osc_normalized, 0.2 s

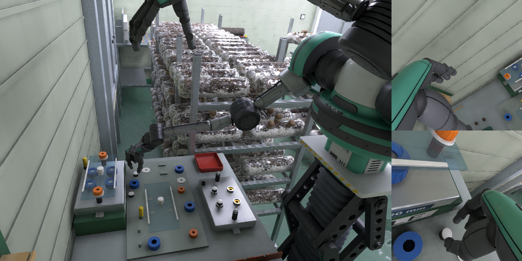R 614 -370 44, 1 1 -100, 68 -73 0, 15, tips 15 26 124, 15 68 126, 7 44 74, -10 40 66, -21 39 60. L 534 -50 606, 0 0 -100, -100 0 0, 96, tips 15 12 123, 21 -106 124, 4 -106 125, -13 -107 122, -28 -104 102. Base. Camera 604 525 720, -22 -85 -48, -97 22 6

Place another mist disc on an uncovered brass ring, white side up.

[0.000, 0.000, 0.000, 0.001, 0.000, -0.006, 0.71, 0.000, 0.000, 0.000, 0.000, 0.000, 0.000, 0.000, 0.000, 0.000, 0.000, 0.000, 0.000, 0.000, 0.000, 0.000, 0.000, 0.000, 0.000, 0.000, 0.000, 0.000, -1.00, 0.000, 0.000, 0.000, 0.000, 0.000, 0.000, 0.000, 0.000, 0.000, 0.000, 0.000, 0.000, 0.000, 0.000, 0.000, 0.000, 0.000, 0.000]
